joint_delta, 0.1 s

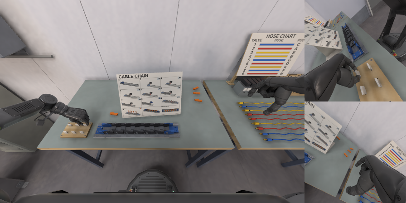R joints 144 100 -113 129 -96 87 -150, 327 -402 337, 0 0 -100, 100 0 0, 50, tips 15 3 124, 15 91 125, 7 44 74, -10 40 66, -22 39 59. L joints 75 67 -105 67 137 -68 -108, 403 437 38, 0 -1 -100, -2 100 -1, 5, tips 15 -34 124, 15 -64 125, 6 -44 72, -10 -40 64, -21 -39 57. Torso joints 396. Base. Head 0 48. Camera 69 0 626, 67 0 -74, 0 -100 0

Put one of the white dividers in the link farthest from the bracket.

Rt500500500i500501500m500500500r500499499l500500500 L527508482513501496509495t501487496i502514496m500500498r500500497l501499498 E500500
